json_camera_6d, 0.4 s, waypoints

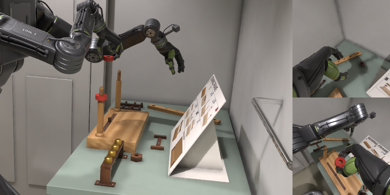R -155 -167 1533, -17 84 51, 92 -5 39, 34, tips 15 24 124, 24 73 126, 7 74 125, -11 43 56, -22 41 51. L 135 -119 1676, 23 97 6, -53 17 -83, 54, tips 15 -13 124, 24 -81 125, 7 -81 125, -10 -41 66, -22 -39 59. Base. Camera 547, 7 -96 -25
{"right": {"position": [-0.155, -0.167, 1.533], "rotation": [-0.358, -0.541, 0.761, 0.917, -0.052, 0.395], "gripper": 0.034, "thumb": [0.015, 0.024, 0.124], "index": [0.024, 0.073, 0.126], "middle": [0.007, 0.074, 0.125], "ring": [-0.011, 0.043, 0.056], "little": [-0.022, 0.041, 0.051]}, "left": {"position": [0.135, -0.119, 1.676], "rotation": [0.818, -0.161, -0.552, -0.527, 0.173, -0.832], "gripper": 0.054, "thumb": [0.015, -0.013, 0.124], "index": [0.024, -0.081, 0.125], "middle": [0.007, -0.081, 0.125], "ring": [-0.010, -0.041, 0.066], "little": [-0.022, -0.039, 0.059]}, "base": [0.000, 0.000, 0.000]}

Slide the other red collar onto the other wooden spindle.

{"right": {"position": [-0.155, -0.167, 1.533], "rotation": [-0.358, -0.542, 0.761, 0.917, -0.052, 0.395], "gripper": 0.019, "thumb": [0.015, 0.030, 0.123], "index": [0.024, 0.070, 0.125], "middle": [0.007, 0.070, 0.125], "ring": [-0.010, 0.042, 0.056], "little": [-0.022, 0.041, 0.051]}, "left": {"position": [0.135, -0.119, 1.677], "rotation": [0.818, -0.160, -0.552, -0.527, 0.174, -0.832], "gripper": 0.054, "thumb": [0.015, -0.013, 0.124], "index": [0.024, -0.081, 0.125], "middle": [0.007, -0.081, 0.125], "ring": [-0.010, -0.041, 0.065], "little": [-0.021, -0.039, 0.059]}, "base": [0.014, 0.090, 0.001]}
